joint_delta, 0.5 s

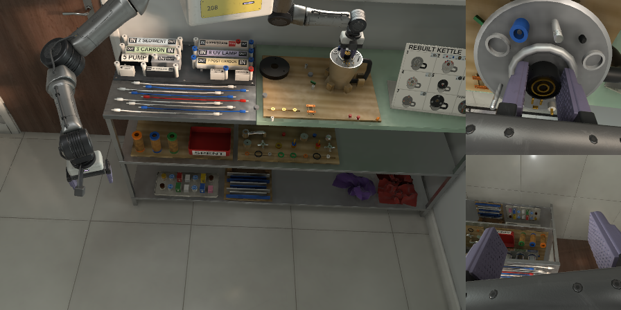R joints 33 62 -36 82 67 -87 8, 491 -539 365, 0 0 -100, 0 -100 0, 94. L joints -32 2 72 100 31 -90 95, -47 590 194, -1 1 -100, 29 96 0, 34. Torso joints 694. Base. Camera 1278 -337 1456, -57 17 -80, 26 97 2

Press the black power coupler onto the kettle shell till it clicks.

R501500500499500499499500 L505499495483494516495494 B500500500
